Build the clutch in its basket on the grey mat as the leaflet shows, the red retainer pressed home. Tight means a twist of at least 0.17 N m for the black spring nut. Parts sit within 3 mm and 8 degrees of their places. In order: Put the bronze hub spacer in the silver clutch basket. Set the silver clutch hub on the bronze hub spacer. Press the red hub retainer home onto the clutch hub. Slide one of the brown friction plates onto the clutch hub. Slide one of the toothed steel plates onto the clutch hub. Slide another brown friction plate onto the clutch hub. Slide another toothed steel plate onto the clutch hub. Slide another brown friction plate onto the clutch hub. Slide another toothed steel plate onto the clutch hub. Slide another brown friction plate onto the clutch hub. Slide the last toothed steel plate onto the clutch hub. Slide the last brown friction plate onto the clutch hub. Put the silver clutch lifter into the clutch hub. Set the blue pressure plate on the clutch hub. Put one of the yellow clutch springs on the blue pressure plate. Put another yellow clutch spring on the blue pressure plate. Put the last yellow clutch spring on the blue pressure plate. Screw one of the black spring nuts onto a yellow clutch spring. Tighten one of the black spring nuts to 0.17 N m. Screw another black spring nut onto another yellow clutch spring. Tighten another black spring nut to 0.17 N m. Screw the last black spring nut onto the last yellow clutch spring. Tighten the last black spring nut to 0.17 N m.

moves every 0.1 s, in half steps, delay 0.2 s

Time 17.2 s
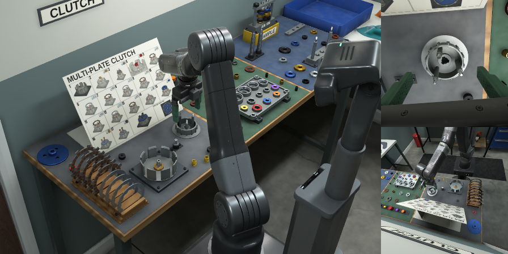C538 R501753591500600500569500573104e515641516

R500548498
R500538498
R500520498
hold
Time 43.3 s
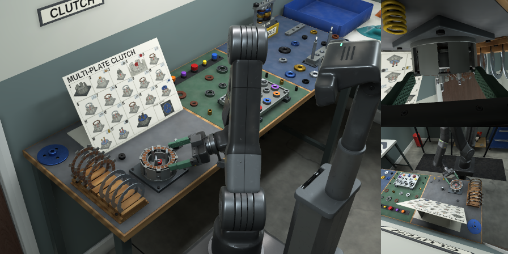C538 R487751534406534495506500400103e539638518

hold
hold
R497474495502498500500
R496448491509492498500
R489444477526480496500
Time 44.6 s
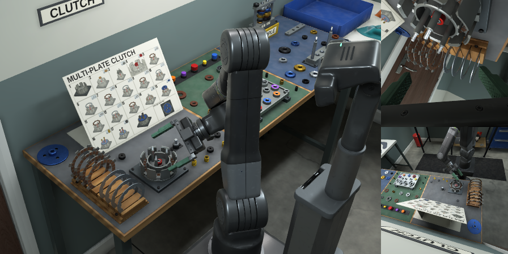C538 R480736519418552476553553434110e533624483

R481498460551458492500
R479502460551458492500
R479504460549458494500
R481504462549458494500
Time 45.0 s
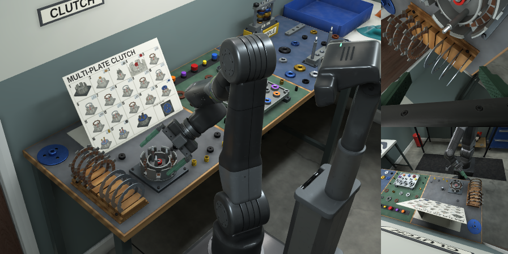C538 R476735510430566474571567479110e535622468

R481504462551458494500
R481508462551458494500
R478512464549460494500
R473520460547462493500
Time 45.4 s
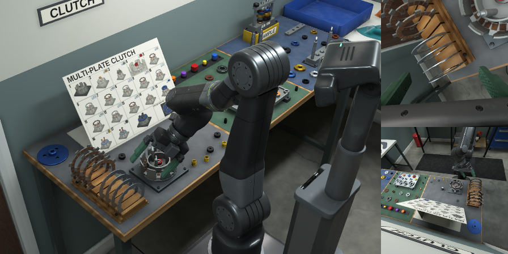C538 R471737501441579481573562529110e542622458

R470530455543466494500
R476536463526478496500
R483536477509492498500
R492522490
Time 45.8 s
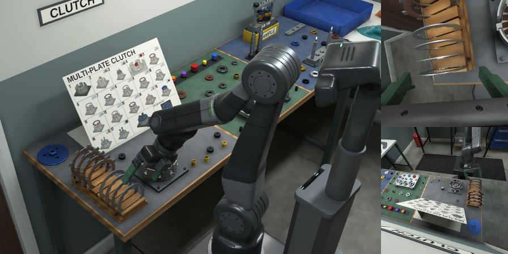C538 R465742492449586494562542566110e543622458

R499506498
R500500500500500502500
R500500500
hold
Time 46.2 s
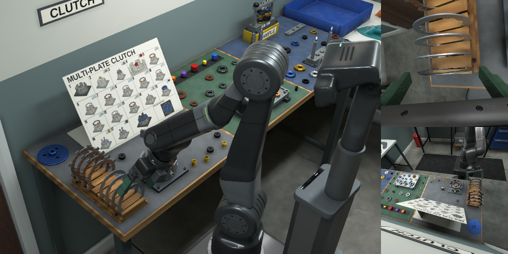C538 R464746490449586495561541568110e540622460

hold
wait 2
R500500502
hold
hold
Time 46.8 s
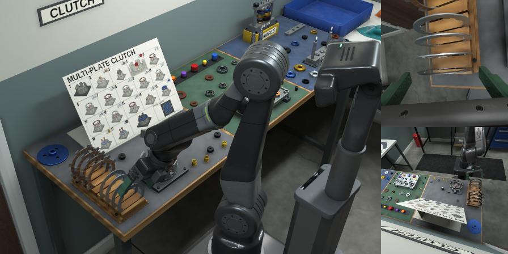C538 R464746490449586495561541568110e540622460

hold
R495518495503500497500
R491538487505500495500
R487542486
R490534489
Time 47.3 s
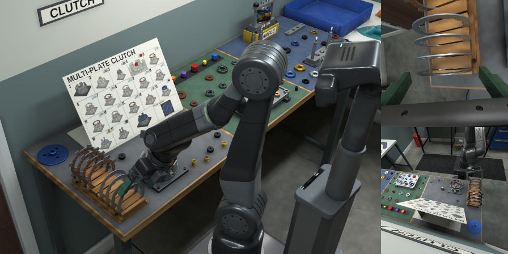C538 R463749489450587496562539568110e535622462

R496520493
hold
hold
R502500500500500500470
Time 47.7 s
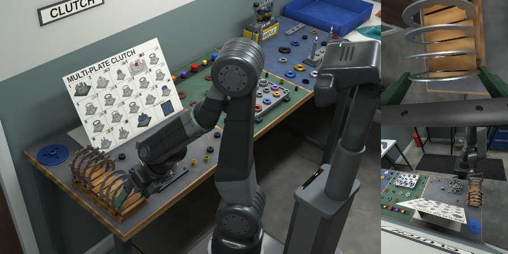C538 R461755487451587497562538569110e528622464

hold
R500500500
hold
R498500500
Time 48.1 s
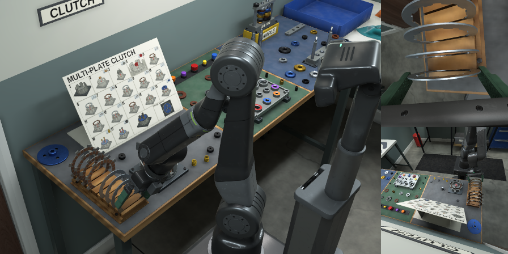C538 R461755487451587497562538569107e528622464

hold
hold
R498474500
R498448500498500501500
R501428502492504500500
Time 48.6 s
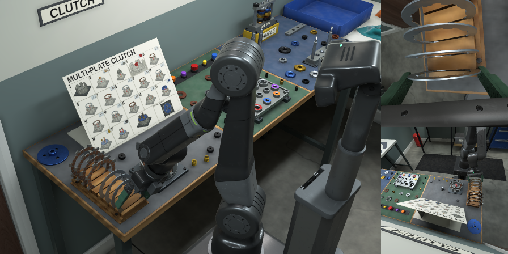C538 R461753487451587497562537569107e530622463

R506424510483510496500
R511432523465520491500
R514446536448530487500
R515460547442534485500
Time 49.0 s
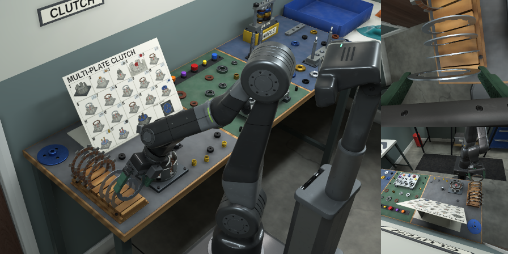C538 R462738490453587487569545557107e544622458

R516472551440534485500
R518482552440532485500
R519490554442532485500
R521496555442534485500
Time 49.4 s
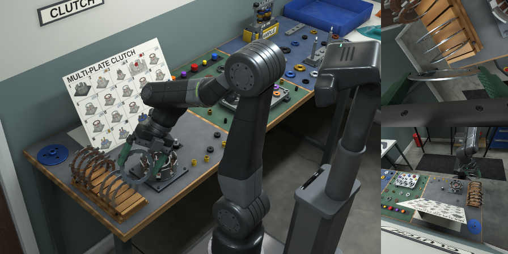C538 R466731500456581460584553514107e533622466

R521498555440534485500
R521502557440532485500
R519506556442532485500
R519508554442534485500
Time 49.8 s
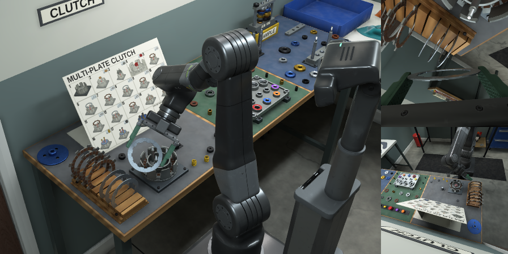C538 R471730513451562439587538469107e523627487

R521512555444532486500
R523522557450528487500
R521532557459522490500
R514536536477514494500
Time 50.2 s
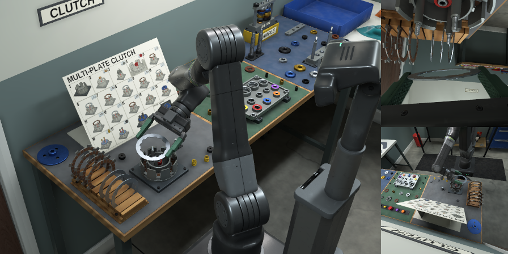C538 R475734526441540430578509439107e521636510

R505534514
R502520500
hold
hold
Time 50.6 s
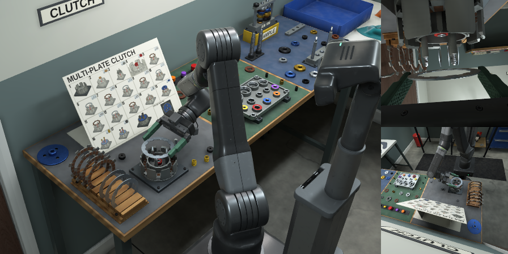C538 R477740532437534430575500433107e520642521

hold
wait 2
R500498494
hold
hold
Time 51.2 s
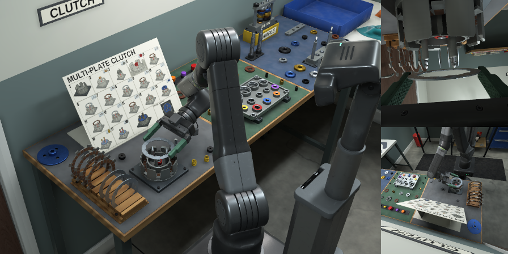C538 R477740532437534430575500433107e520642520

hold
R502512499
R502526499
R500532498
R500532498
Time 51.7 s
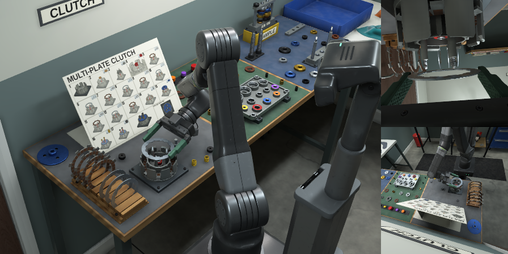C538 R477743531437534430575500433107e520644522

R500528498
R500522498500500498510
R500512498
hold
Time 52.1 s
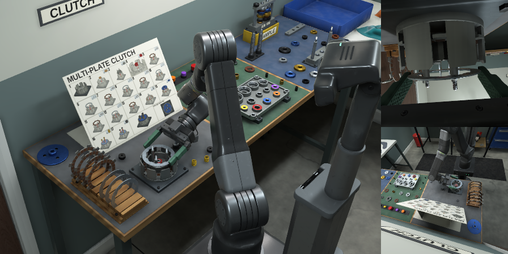C538 R477749532437534430575500433107e518647527

hold
hold
hold
hold
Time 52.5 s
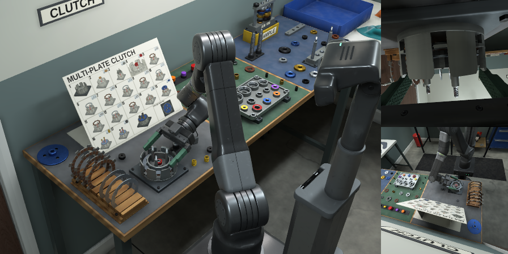C538 R477750532438535430575500433110e518648527

R499472496506498501500
R495444495513494505500
R484438488531482508500
R475448483548472512500
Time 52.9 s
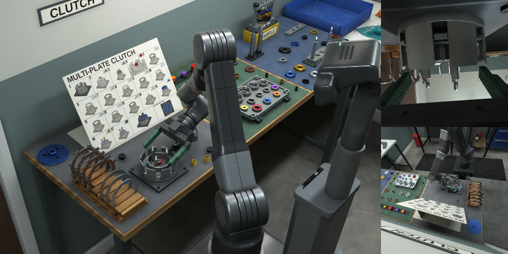C538 R477744531438537430576504435110e519643522

R469458482558466515500
R467466483560466515500
R463472484558466515500
R461476482558466515500
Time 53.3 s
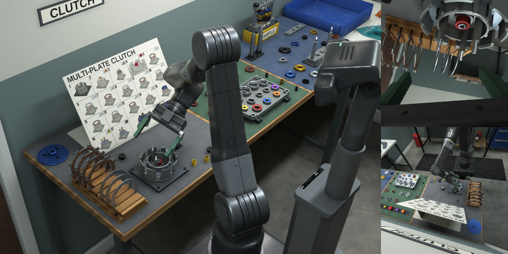C538 R470735528450559437587534463110e518633502

R457478483558468517500
R455480483558468517500
R455484483558466515500
R455486483560466515500
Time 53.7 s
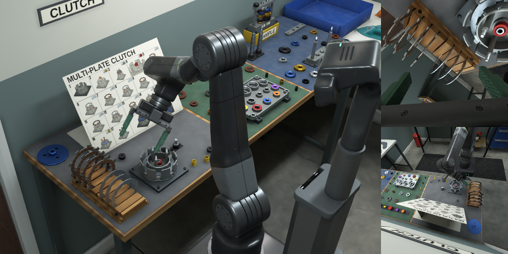C538 R461730525456578456585552506110e521626485

R452490484560468515500
R449494481558468515500
R446504478552470513500
R446514476544474513500
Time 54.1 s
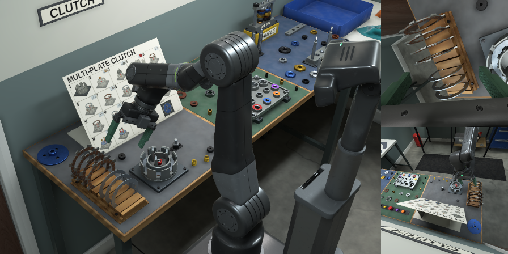C538 R450728521455587483572547550110e525623472

R460526478527484509500
R478534482512496503500
R490524491
hold
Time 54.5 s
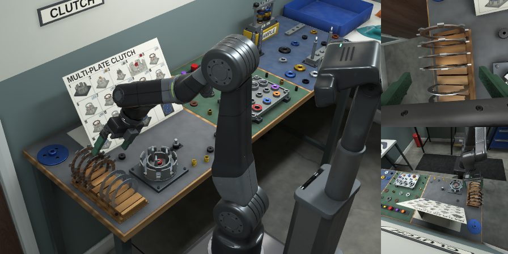C538 R441734516451587496562538569110e523623470

hold
hold
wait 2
R501500502
hold
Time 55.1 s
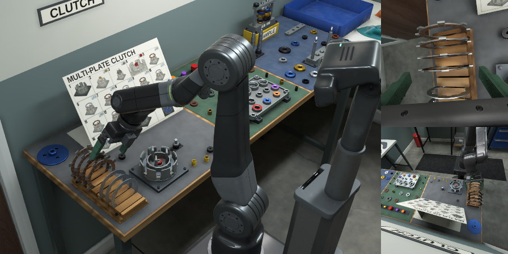C538 R440735516451587497562538568110e522623470

R502500500
hold
hold
R496518493
R491538487500498502500
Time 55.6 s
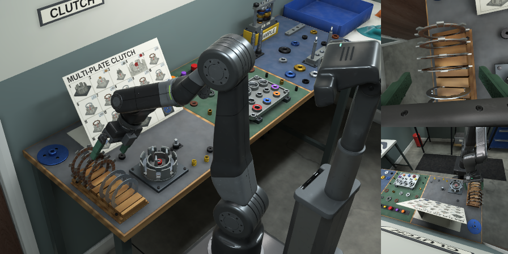C538 R441735516451587497562538568110e522623470

R489542487
R492534490
R496518493
hold
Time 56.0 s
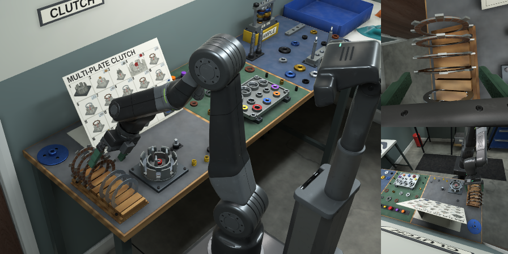C538 R438743514450587496561538569110e516625473

hold
R502500500500500500470
hold
hold
hold
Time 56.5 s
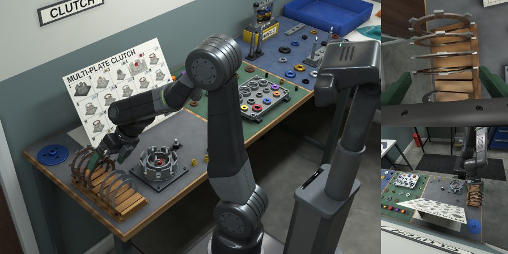C538 R438744514450587496562538569110e516625473

hold
R502500499
hold
hold
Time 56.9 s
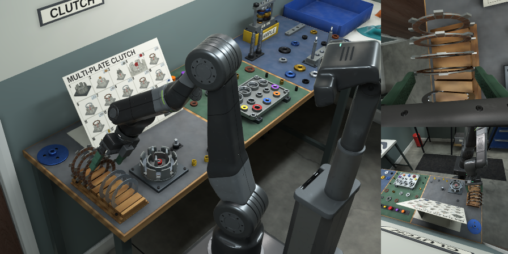C538 R438744514450587496561538569097e516625473

R500472498
R502444500498502500500
R509428504489508501500
R516424510479518503500
R527434517464530505500
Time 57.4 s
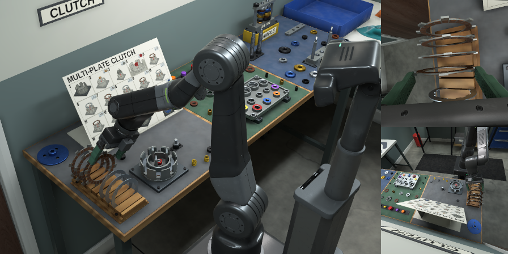C538 R439734514450586494563541566097e522623470

R540452522451540506500
R547468526447546507500
R551480527446546509500
R553490528444546509500
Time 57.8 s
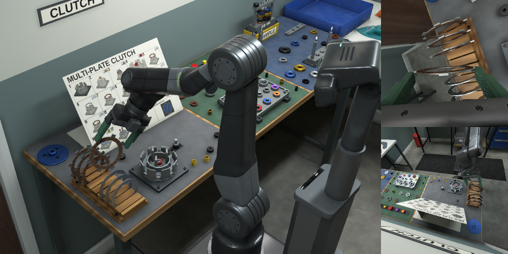C538 R447723519443580482575560528097e529623469

R555496526445546507500
R556500524447546507500
R558504523447546507500
R557508520445544507500
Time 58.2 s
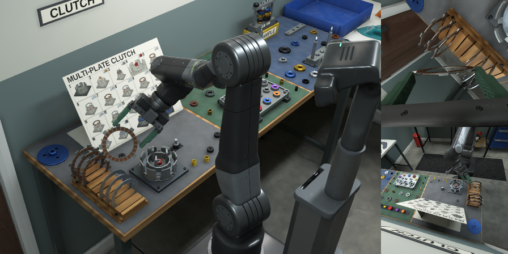C538 R459721524429566474571565474097e531623474

R555512518444544509500
R555514518446546509500
R556518516447546507500
R552522513447544507500
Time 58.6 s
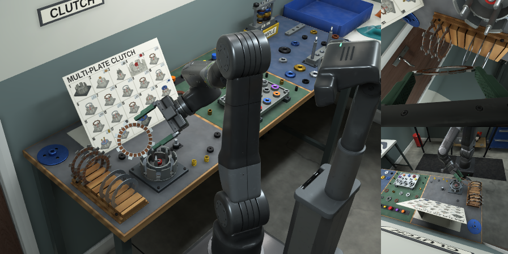C538 R471724529416549476549548427097e533624481

R550526513447544507500
R548538512449542506500
R547552512455538505500
R531556508472524503500
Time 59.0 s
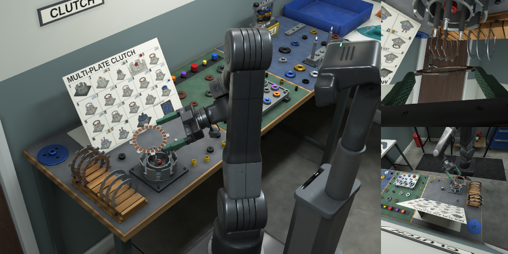C538 R483730532408537489517513402097e537626491

R512550501489510501500
R502530499
R500510498
hold
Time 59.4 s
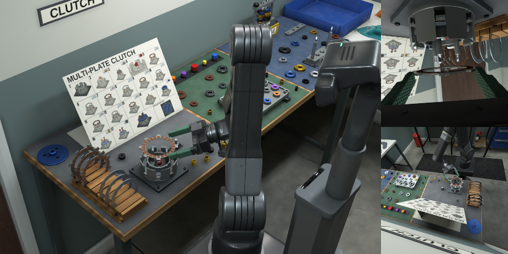C538 R487740534406534495505500400097e539631504

R499498498500500500500
R499500498
R499514498500500502500
R498526500
R498534500500500502500
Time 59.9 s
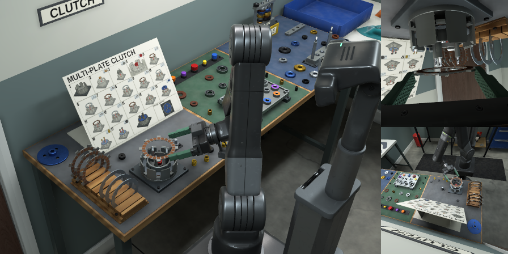C538 R487741533406534495505501400097e539632506

R499534498
R500530498
R500524498500500500513
R499514498
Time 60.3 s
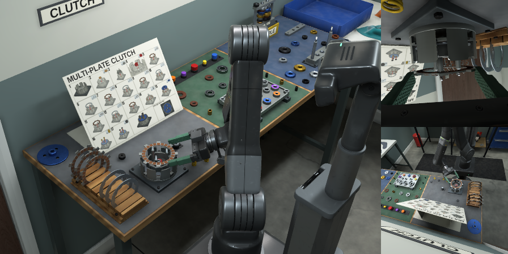C538 R487748534406533495506500400097e539637516

hold
hold
hold
hold
